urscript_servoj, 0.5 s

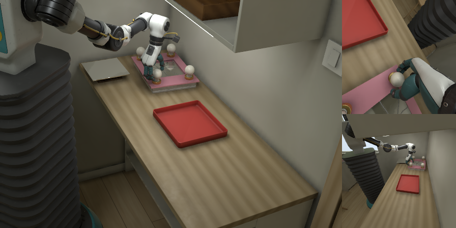R joints 49 3 41 6 -104 -165, 553 -287 88, 36 -11 -93, -89 27 -38, 55, tips 15 12 124, 23 82 126, 7 82 125, -10 40 63, -22 39 57. Torso joints 431. Base. Camera -1044 -1008 1033, 77 31 -55, 41 -91 6
servoj([0.8529, 0.0565, 0.7072, 0.0965, -1.8080, -2.8839])
rq_move(109)
set_thumb([0.015, 0.012, 0.124])
set_index([0.023, 0.082, 0.126])
set_middle([0.007, 0.082, 0.125])
set_ring([-0.010, 0.040, 0.063])
set_little([-0.022, 0.039, 0.057])
set_torso([0.431])
set_base([0.000, 0.000, 0.0000])

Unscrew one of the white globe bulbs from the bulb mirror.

servoj([0.8387, 0.0582, 0.7372, 0.0981, -1.8243, -2.8826])
set_ring([-0.010, 0.040, 0.066])
set_little([-0.021, 0.039, 0.059])
set_base([0.000, 0.000, 0.0001])
